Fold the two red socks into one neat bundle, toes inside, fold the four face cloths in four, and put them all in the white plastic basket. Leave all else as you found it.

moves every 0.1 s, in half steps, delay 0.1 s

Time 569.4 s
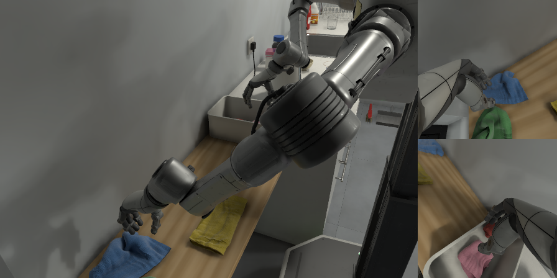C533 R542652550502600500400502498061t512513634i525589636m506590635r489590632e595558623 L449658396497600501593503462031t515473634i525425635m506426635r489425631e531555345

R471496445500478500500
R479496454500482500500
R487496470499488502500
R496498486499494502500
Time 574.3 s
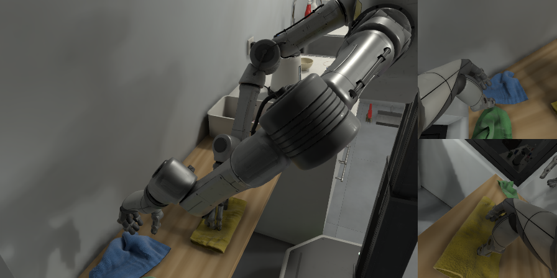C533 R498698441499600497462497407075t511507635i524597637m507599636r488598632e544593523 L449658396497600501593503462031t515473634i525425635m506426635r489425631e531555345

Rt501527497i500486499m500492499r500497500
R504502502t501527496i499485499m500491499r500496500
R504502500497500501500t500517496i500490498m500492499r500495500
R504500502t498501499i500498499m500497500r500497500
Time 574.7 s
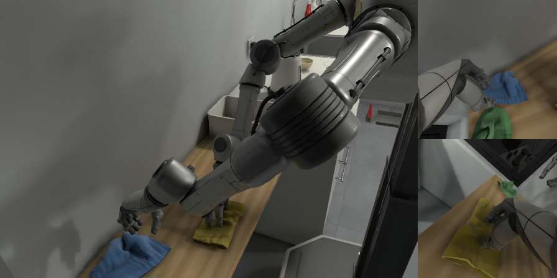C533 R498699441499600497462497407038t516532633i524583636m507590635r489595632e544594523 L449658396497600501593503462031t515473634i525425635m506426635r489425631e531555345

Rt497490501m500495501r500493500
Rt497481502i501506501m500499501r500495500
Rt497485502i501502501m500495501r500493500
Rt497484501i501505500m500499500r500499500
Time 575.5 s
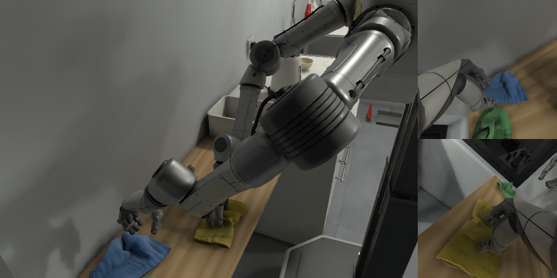C533 R498698441498600495462495407057t512513634i525587636m507585636r489586632e545595524 L449658396497600501593503462031t515473634i525425635m506426635r489425631e531555345

R504502505497502501500t501515498i499492499m500496499r500494500
Rt502526495i499487498m500493498
Rt503535490i499481496m500490497r500497500
R504502502t502528492i499484497m500489498r500495500
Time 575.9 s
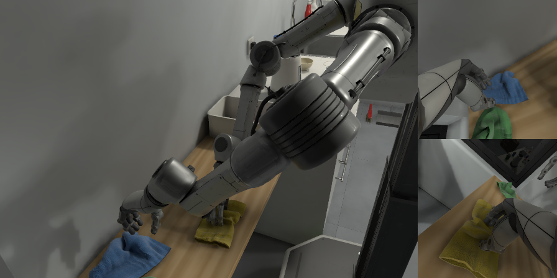C533 R498699441498600495462494408031t516531632i524577634m507580634r489581632e545596525 L449658396497600501593503462031t515473634i525425635m506426635r489425631e531555345

Rt500515496i499489498m500491499r500493500
R504500502t499507499r500493500
R504502502t499504499i500493499m500495500r500493499
R504502502497500501500t499502500i500495499r500494499
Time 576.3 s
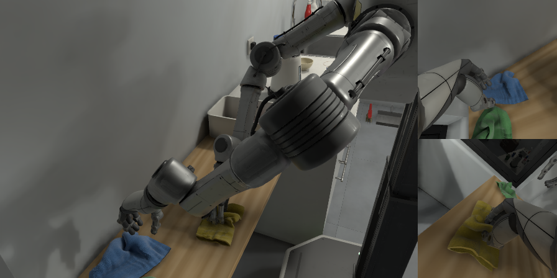C533 R498699441498600494462494408014t517542630i524571634m507573634r489574632e545596525 L449658396497600501593503462031t515473634i525425635m506426635r489425631e531555345

Rt499503500i500494499m500496500
Rt499505500i500494499m500496500r500497500
Rt500509497i500491498m500494499r500497500
Rt501518493i499486496m499491498r500497500
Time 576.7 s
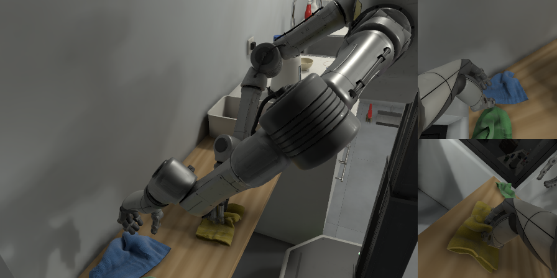C533 R498699441498600493462493408012t517541631i525568634m506570635r489568631e546597526 L449658396497600501593503462031t515473634i525425635m506426635r489425631e531555345

Rt501520492i498485495m499491497r500497500
R504504505t501521491i498484495m499491497r500497500
Rt502522491m500491497r500497500
R503502504500500500500t502522491i499483495m500490497
Rt502522490r500497499
R505504503500500500500t502523490i498482494m500489497r500496499
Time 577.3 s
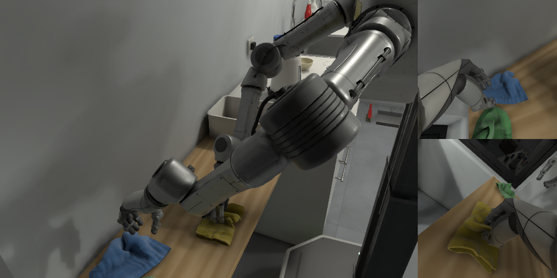C533 R498699441498600493462492408010t517542631i525568635m506569635r488567632e546598526 L449658396497600501593503462031t515473634i525425635m506426635r489425631e531555345

R505504503t502524490
R505502503498500499500t502524489m500489496
Rt502524489i498482493r500497500
R505504503500500500500t502525489m499489496
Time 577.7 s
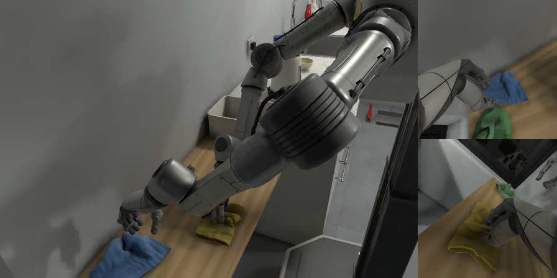C533 R498699441498600492462491408010t517542632i524568635m507568635r488565632e546598527 L449658396497600501593503462031t515473634i525425635m506426635r489425631e531555345

Rt502525489
Rt502525489r500497499
R503502504t502525489i499481493
Rt502525489
Rt502525489
Rt502525489m500489496r500497499
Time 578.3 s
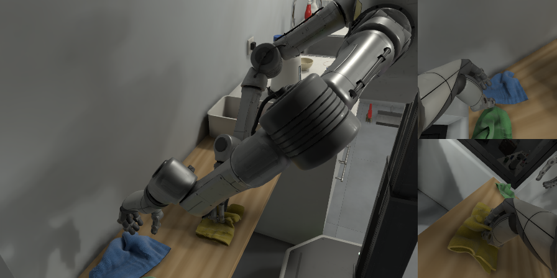C533 R498699441498600492462491408009t517542632i525567635m506568635r488565632e546598527 L449658396497600501593503462031t515473634i525425635m506426635r489425631e531555345

Rt502525489
Rt502523490i498482494
R505496503t502520492i498484495m500490497
R505486503502500501500t501518493i498485495
R504476505t501518493i498486495m500491497r501496499
R503466506502500501500t501517494
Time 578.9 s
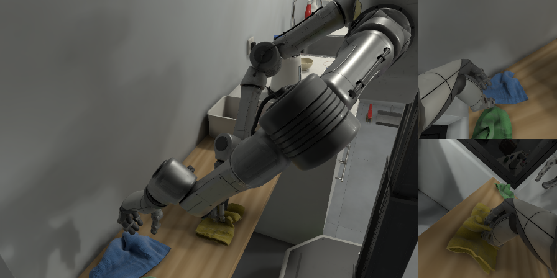C533 R498696441497600493462492408010t517541632i525567635m507567636r488564632e545596529 L449658396497600501593503462031t515473634i525425635m506426635r489425631e531555345

R503458506t501517494i498487496
R503452506503500499500t501517494
R504450509t501516494
R504450509503500499500t501516494
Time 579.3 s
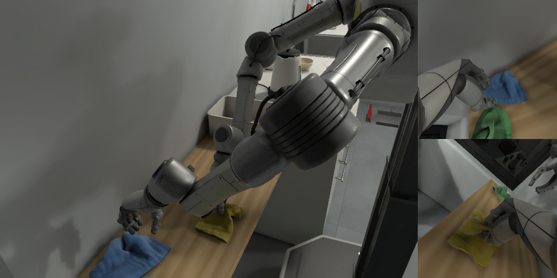C533 R498687443497600494462494408010t517540633i524567636m507566636r489563632e540586532 L449658396497600501593503462031t515473634i525425635m506426635r489425631e531555345

R504450514503502499500t501516494r500497500e484456516
R504450514t501516494e487458520
R506454517501502498500t501516494i499488496e488462518
R506456519501502498500t501516494e489460517
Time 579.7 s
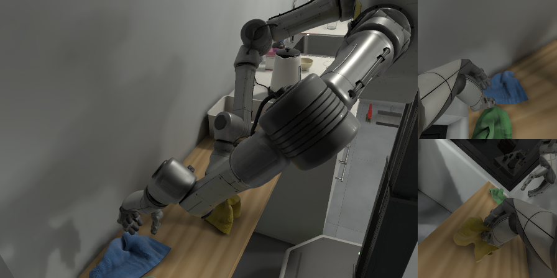C533 R499677445498600496460495408010t517540633i524566636m507566636r489562632e537578537 L449658396497600501593503462031t515473634i525425635m506426635r489425631e531555345

R506460519503502499500t501516494e491462516
R506464519503502499500t501516494e492464514
R506466522503504499500t501516494e495466518
R505468523t501516494e494468515
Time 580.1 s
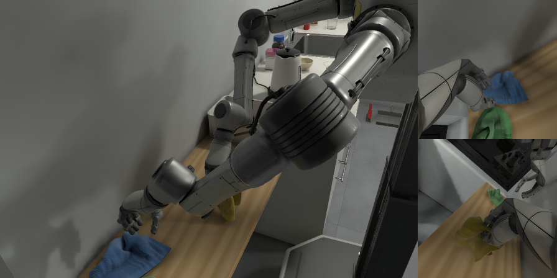C533 R499670449498600497458497409010t517540633i525566636m507566636r489562632e536571542 L449658396497600501593503462031t515473634i525425635m506426635r489425631e531555345

R507470524501504498500t501516494e497470519
R508472527501506498500t501516494e497474519
R510470531500506500500t501516494e498474524
R510472535500506500500t501516494e499476527
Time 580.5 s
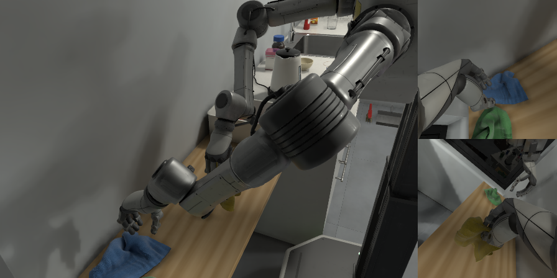C533 R500664455499600498455497411010t517539633i525566636m507566636r489562632e536565548 L449658396497600501593503462031t515473634i525425635m506426635r489425631e531555345

R510472535501506498500t501517494e501476528
R510474535503506499500t501517494
R511474538503508499500t501517494
R514476542501510498500t501517494
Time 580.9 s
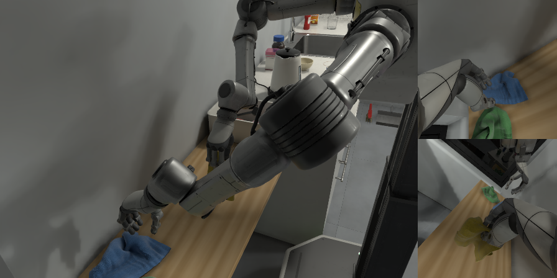C533 R502659462499600499450499413011t517539633i525566636m507566636r489562632e537561556 L449658396497600501593503462031t515473634i525425635m506426635r489425631e531555345

R514478544500508500500t501517494
R514480544500508500500t501517494
R513482546501510498500t501517494
R514482549501510498500t501517494
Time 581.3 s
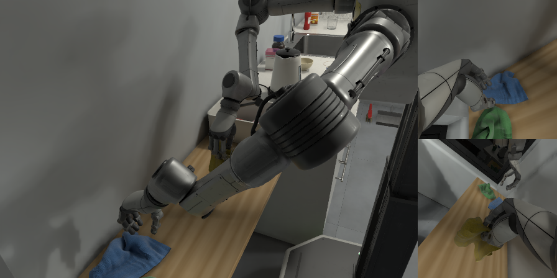C533 R504655472499600499445499417011t517539633i525566635m507566636r489562632e540559566 L449658396497600501593503462031t515473634i525425635m506426635r489425631e531555345

R515484552500510500500t501517494
R515486552500512500500t501517494
R514488549501512498500t501517494
R513492546501510498500t501517494e515488531
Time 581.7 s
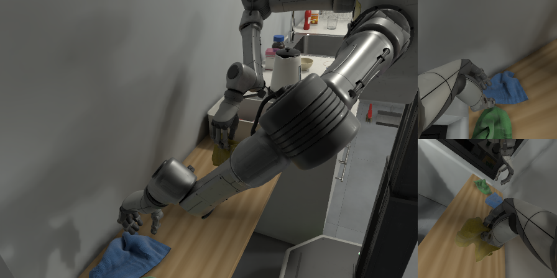C533 R507652482500600500439499421011t517539633i525565635m507566636r489562632e544558576 L449658396497600501593503462031t515473634i525425635m506426635r489425631e531555345

R512494536502508501500t501518494e511492522
R511496526502506501500t501518494
R507498516t502518494
Rt502518493
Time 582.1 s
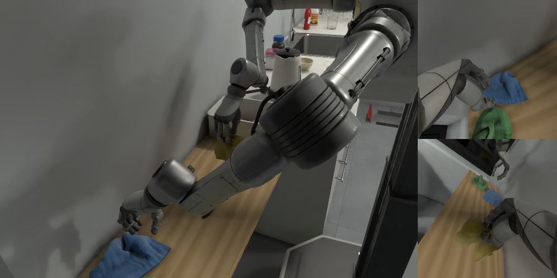C533 R509651488500600500435500424011t517539634i525565635m507566636r489562632e546556581 L449658396497600501593503462031t515473634i525425635m506426635r489425631e531555345

Rt502518493
Rt502518493
Rt502518493
Rt502518494
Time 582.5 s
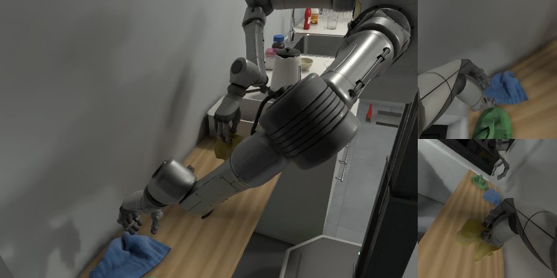C533 R509651488500600501435500424010t517539633i525565635m507566635r489562632e546556581 L449658396497600501593503462031t515473634i525425635m506426635r489425631e531555345

Rt502518494
Rt502518493
Rt502518493i498488496
Rt502518493
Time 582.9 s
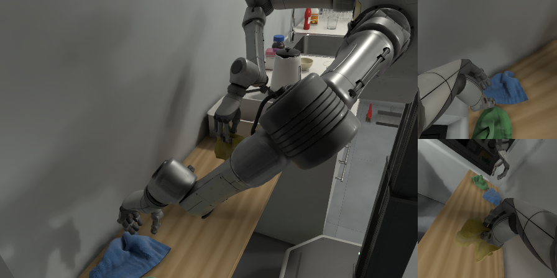C533 R509651488500600501435500424010t517539634i525565635m507566636r489562632e546556581 L449658396497600501593503462031t515473634i525425635m506426635r489425631e531555345

Rt502518493
Rt502518493
Rt502518493
Rt502518493
Rt502518493
Rt502518493
Rt502518493
R504496505t502518493
R505492512498502499500t502518493
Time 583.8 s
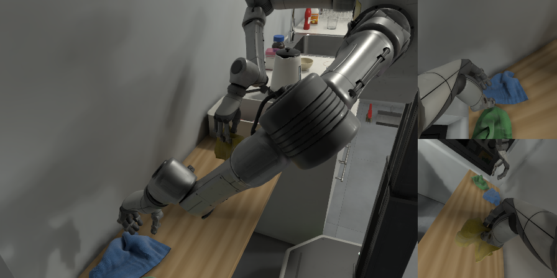C533 R509651488500600501435500424010t517539633i525565635m507565635r489562632e546556581 L449658396497600501593503462031t515473634i525425635m506426635r489425631e531555345

R506486522498504499500t502518493
R506480531499506502500t502518494
R509476537499508502500t502518494
R511474542500510500500t502518493
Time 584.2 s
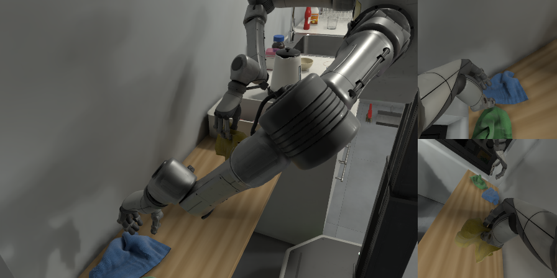C533 R509648493499600500433499426010t517539634i525565635m507565635r489562632e550554587 L449658396497600502593503462031t515473634i525425635m506426635r489425631e531555345

R511472547500510500500t502518493
R511474547500510500500t502518493
R513476546500512500500t502518493
R513476546501512498500t502518493e525476530
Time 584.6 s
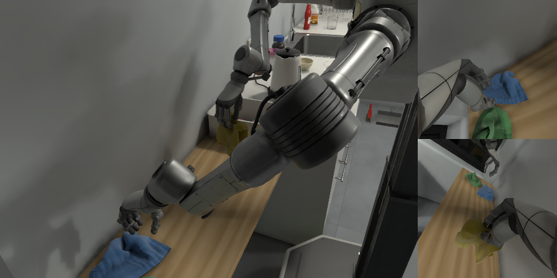C533 R511643502499600500428499430010t517539633i525565635m507565635r489562632e556550595 L449658396497600501593503462031t515473634i525425635m506426635r489425631e531555345

R513478546501512498500t502518493e525474530
R513480546500514500500t502518493e526476528
R515482547500514500500t502518493e529482530
R516480545500514500500t502518493
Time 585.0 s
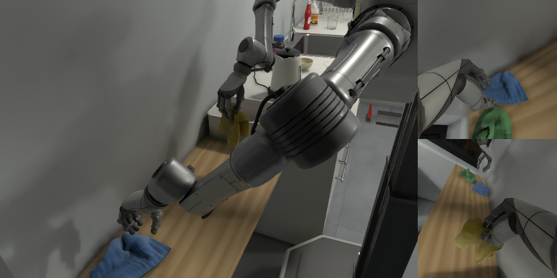C533 R514639511500600500422500438010t517538633i525564635m507565635r489562632e562546602 L449658396497600501593503462031t515473634i525425635m506426635r489425631e531555345

R516484545500514500500t502518493
R518486546500514500500t502518493
R521488546500516500500t502518494
R521490546501518498500t502518494
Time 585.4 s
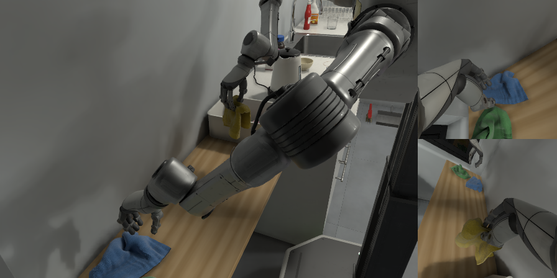C533 R517636521500600499416499445010t517539633i525564635m507565635r489562632e571545609 L449658396497600501593503462031t515473634i525425635m506426635r489425631e531555345

R522490547501518498500t502518494
R521490548501518498500t502518493
R521490548501520498500t502519493e537492525
R522492551501522498500t502519493e536488522
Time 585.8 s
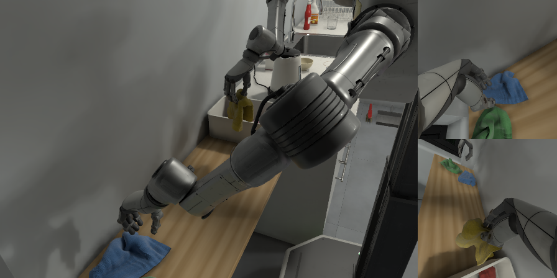C533 R521634531501600500410500457010t517538634i525564635m507565635r489562632e579543615 L449658396497600502593503462031t515473634i525425635m506426635r489425631e531555345

R522494551501522498500t502518493e535488519
R521494548501522498500t502518493
R521492548502524496500t502518493
R521494548502524496500t502518493
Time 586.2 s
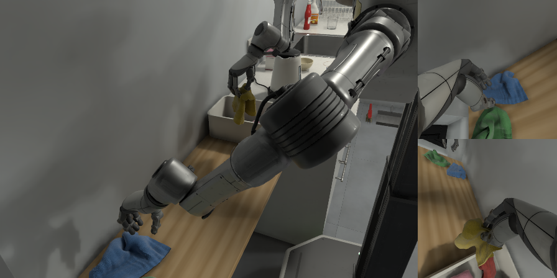C533 R525632541502600500404502472010t517539633i525564635m507565635r489562632e587542619 L449658396497600501593503462031t515473634i525425635m506426635r489425631e531555345

R521496546502522496500t502518493
R519496545502522496500t502518493
R518496542502522496500t502518493
R519500540500522496500t502518493
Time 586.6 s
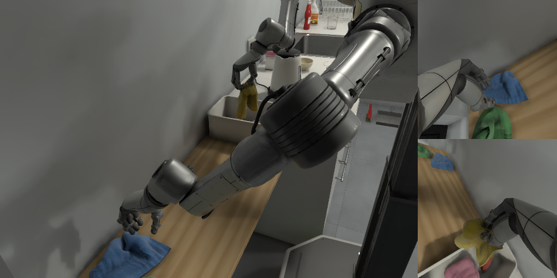C533 R529632550505600500401505488010t517539633i525564635m507565635r489561632e595541622 L449658396497600501593503462031t515473634i525425635m506426635r489425631e531555345

R521502541500520496500t502518494r500498499e525490509
R524504540501520494500t502518494e521488507
R526506539500522491500t502518494e519490506
R527508538500522491500t502519493e519494506
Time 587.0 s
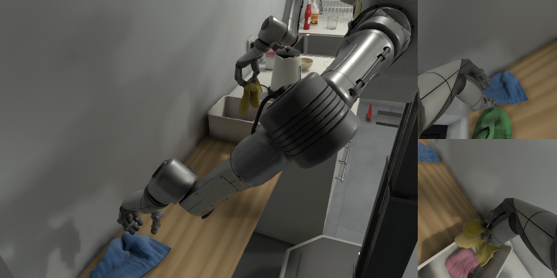C533 R532632557508600500400508501010t517539634i525564635m507565635r489561632e599539624 L449658396497600501593503462031t515473634i525425635m506426635r489425631e531555345

R526508535500520491500t502519493r500498499e518494505
R527512533500520491500t502519493e518496508
R528514529499520490500t502519493e515498506
R528516524499520490500t502519493e508502502
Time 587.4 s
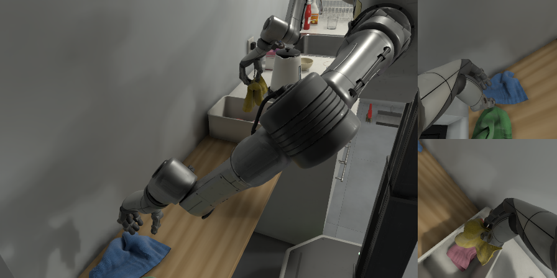C533 R538635565515599497403515517010t517539634i524564635m507565635r489560632e605538625 L449658396497600501593503462031t515473634i525425635m506426635r489425631e531555345

R524516518499518493500t502519493e504504502
R524516511499516493500t502519493
R525522505498516495500t502519493
R527528501500516496500t502519493
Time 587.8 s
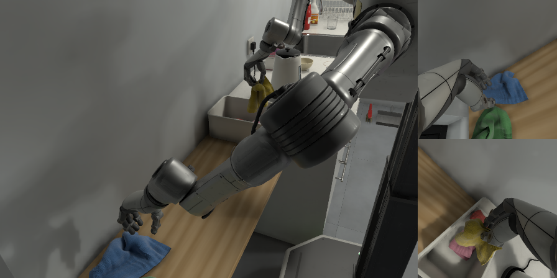C533 R543639568520598493407521529010t517539634i524564635m507565635r489560632e606540626 L449658396497600501593503462031t515473634i525425635m506426635r489425631e531555345

R530536498500514496500t502519493
R532542495498514495500t502519493
R535546494498512495500t502519493
R536546492498510495500t502519494m499493498
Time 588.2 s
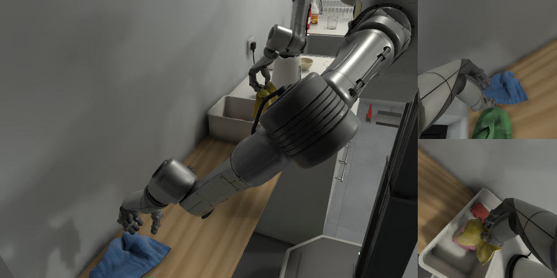C533 R549647567523597490411525538009t517539634i524564635m507565635r489560631e605548626 L449658396497600501593503462031t515473634i525425635m506426635r489425631e531555345

R534544491497508494500t502519494e494532499
R533542491494506490500t502519493e488522498
R528538490493504487500t502520492i499489496m500493497r500498500
R525534491493502487500t502520492
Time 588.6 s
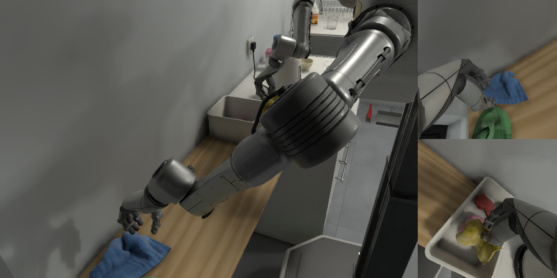C533 R556656565528595486415531542009t517539634i524563635m506564635r489560631e604553626 L449658396497600501593503462031t515473634i525425635m506426635r489425631e531555345

R522528494493502487500t502520493
R516520495494502490500t502520493
R511512497497500494500t502520493
R507504499499500497500t502520493
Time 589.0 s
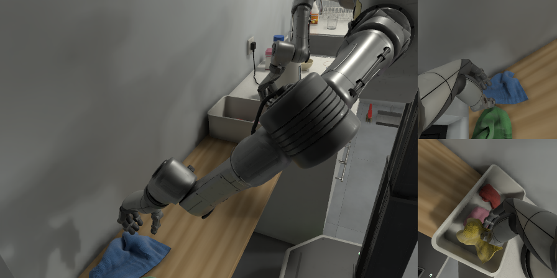C533 R560661563535592482418540541009t516538634i525563635m507563635r489559632e603555625 L449658396497600501593503462031t515473634i525425635m506426635r489425631e531555345

Rt502520493
Rt502520493
Rt502520493
Rt502520493
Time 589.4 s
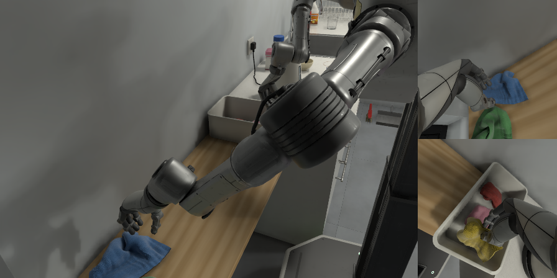C533 R560662563536592482418540541009t516538634i525562635m507563635r489559632e602555625 L449658396497600501593503462031t515473634i525425635m506426635r489425631e531555345

Rt502520493
Rt502521493
Rt502521493
Rt502521493r500498500
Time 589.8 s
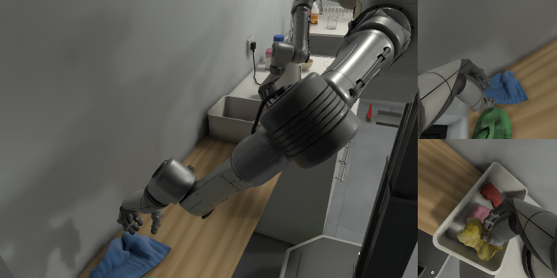C533 R560662563536592482418540541009t516538635i525563635m507563635r489559632e602555625 L449658396497600501593503462031t515473634i525425635m506426635r489425631e531555345

Rt502521492m499493498
Rt502521492
Rt502521492
Rt502521492
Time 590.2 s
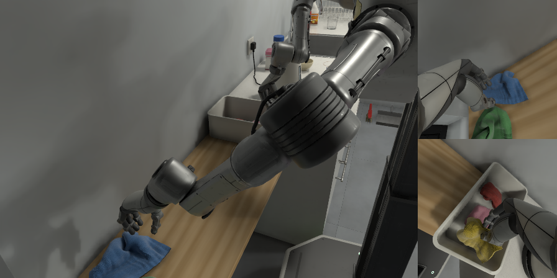C533 R560662563536592482418540541009t516538635i525563635m506563635r489559632e602555625 L449658396497600501593503462031t515473634i525425635m506426635r489425631e531555345

Rt502521492m500493497
Rt502521492
Rt502521492
Rt502521492
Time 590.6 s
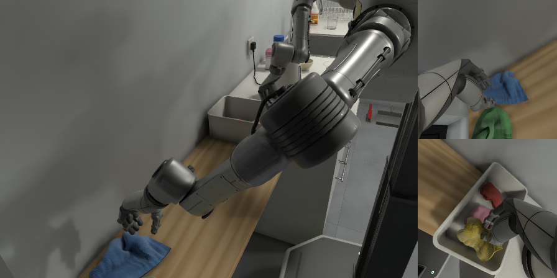C533 R560662563536592482418540541009t516538635i525563635m507563635r489559632e602555625 L449658396497600501593503462031t515473634i525425635m506426635r489425631e531555345

Rt502521492
Rt502521492
Rt502521492
Rt502521492
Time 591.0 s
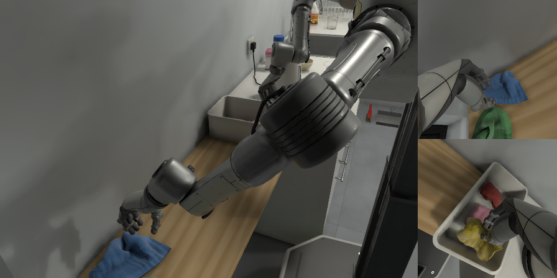C533 R560662563536592482418540541009t516538635i525563635m507563635r489558632e602555625 L449658396497600501593503462031t515473634i525425635m506426635r489425631e531555345

Rt502521492
R504500500498500499500t502521492
R508504498499500497500t502521492
R511510497498500495500t502521492
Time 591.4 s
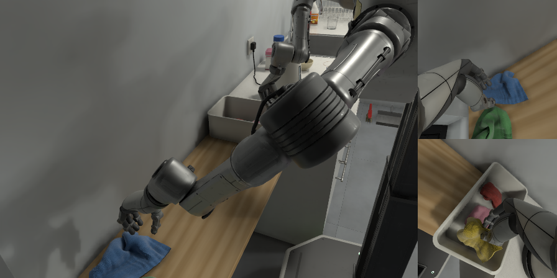C533 R561662563536591481418541541008t516538635i525563635m507563635r489558632e602555625 L449658396497600501593503462031t515473634i525425635m506426635r489425631e531555345

R514514496497500494500t502521492
R515518497495500493500t502521492
R514522499496498491500t502521492
R512524500496498491500t502521492i498489497
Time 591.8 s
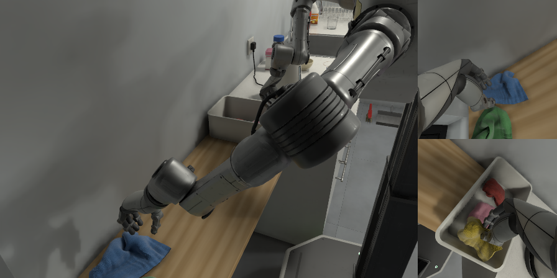C533 R563665562541589479420546540008t516538635i525562635m507563635r489558632e601557625 L449658396497600501593503462031t515473634i525425635m506426635r489425631e531555345

R506526501494500490500t502521492e479502493
R504526502494500490500t502521492
R498524504496500491500t502522492r500498499
R494522506497502494500t502522492
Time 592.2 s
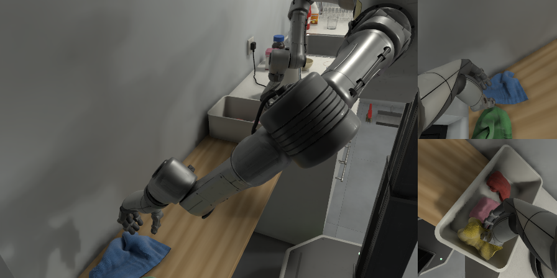C533 R564671562547585477424553537008t516538635i524561635m507562635r489558632e597559623 L449658396497600501593503462031t515473634i525425635m506426635r489425631e531555345

R488516509t502522492m500493498
R483510511500502500500t502522492
R477508513t502522492
R475506512500502500500t502523492i499489496
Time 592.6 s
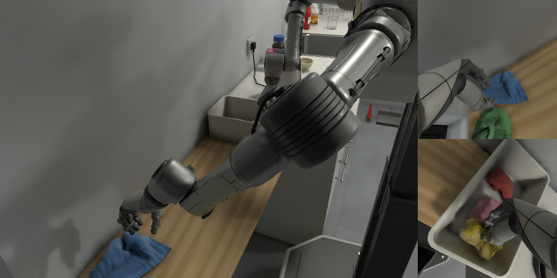C533 R561674564549584475425555538008t516538635i524561635m507562635r489558632e595559622 L449658396497600501593503462031t515473634i525425635m506426635r489425631e531555345

R475506512t503523492m499493497
R477508513t503523492
R478508511t503523491r500498500
R480508512t503523491e480498491
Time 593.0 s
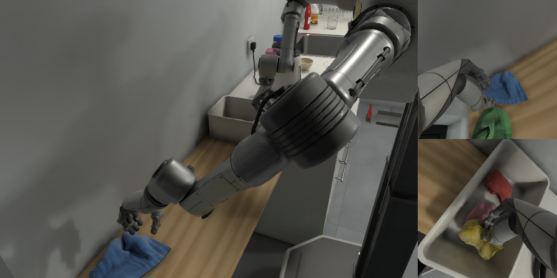C533 R555676566549583475426555538008t516537635i525561635m506562635r489557632e592560621 L449658396497600501593503462031t515473634i525425635m506426635r489425631e531555345

R480508512t503523491e480496491
R480510512t503523491
R481512510502502501500t503523491
R481514510t503523491
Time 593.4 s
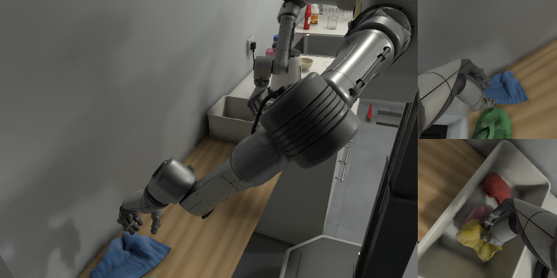C533 R551678569549584475426555538008t516537635i525561635m506562635r489557632e588560620 L449658396497600501593503462031t515473634i525425635m506426635r489425631e531555345

R483516511500502500500t503523492
R483516511t503523492
R484518509t503523491
R486516508t503523491
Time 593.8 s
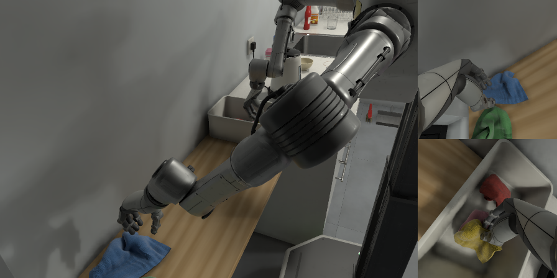C533 R546682571549583474426555539008t516537635i525561635m506562635r489557632e586562618 L449658396497600501593503462031t515473634i525425635m506426635r489425631e531555345

R488516509t503523491
R489514508t503523491
R493512505t503523492
Rt503523492
